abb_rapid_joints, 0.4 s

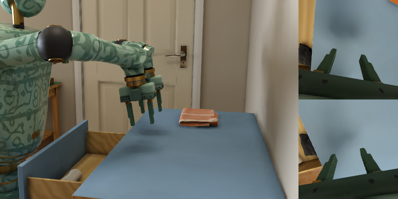R joints 117 17 -108 87 -110 88 -49, 576 -59 906, 16 0 -99, 99 2 16, 55. L joints 104 27 -90 92 116 -107 11, 574 113 906, 15 2 -99, 99 4 16, 55. Torso joints 224. Base. Camera 818 -1167 1217, -19 96 -21, 98 20 1
T_ROB_R: MoveAbsJ [117.1,17.1,-107.6,86.9,-110.2,87.7,-48.6], vmax, fine, tool0;
T_ROB_R: g_MoveTo 55.0;
T_ROB_L: MoveAbsJ [104.3,27.2,-89.5,92.2,116.4,-106.7,11.5], vmax, fine, tool0;
T_ROB_L: g_MoveTo 55.0;
Set_torso [224.3];
Set_base [0.0,0.0,0.0];

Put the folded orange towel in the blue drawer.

T_ROB_R: MoveAbsJ [115.6,9.3,-107.5,66.9,-109.6,85.2,-59.7], vmax, fine, tool0;
T_ROB_L: MoveAbsJ [103.3,23.4,-85.9,77.1,109.3,-104.5,-0.2], vmax, fine, tool0;
